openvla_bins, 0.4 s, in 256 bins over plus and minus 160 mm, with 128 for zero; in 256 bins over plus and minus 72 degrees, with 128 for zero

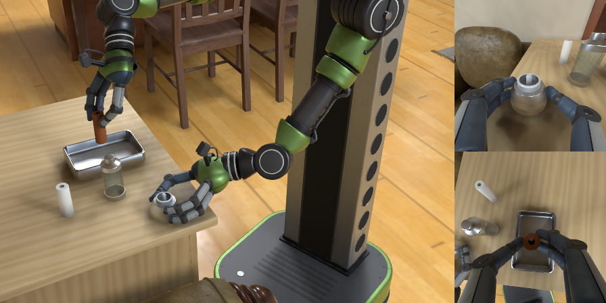R -271 -73 1230, -36 89 27, -60 -44 66, 16, tips 0 -16 145, 12 17 147, -12 17 146. L -123 105 1137, -79 52 -33, -56 -41 72, 47, tips 0 32 145, 12 -30 146, -12 -35 145. Base. Camera 751, -1 -82 -57

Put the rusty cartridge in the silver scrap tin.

127 128 128 128 128 128 3 128 128 128 128 128 128 128 128 128 128 128 128 128 128 128 66 128 128 128 128 128 128 128 128 128 128 128 128
